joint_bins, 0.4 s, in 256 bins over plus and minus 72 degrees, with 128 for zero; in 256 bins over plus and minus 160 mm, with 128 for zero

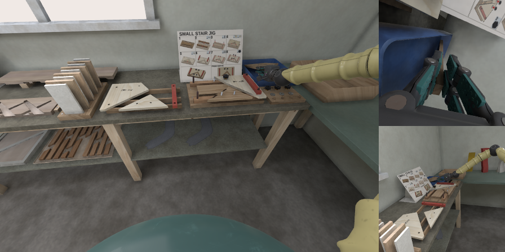R joints 125 44 23 84 -21 21 58, 1033 -490 75, 96 4 -27, 26 6 96, 12. Torso joints 405. Base. Head -2 45. Camera 133 -4 494, 71 -3 -71, -4 -100 0

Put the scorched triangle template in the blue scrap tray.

129 124 123 126 133 120 128 54 128 128 128 128 128 128
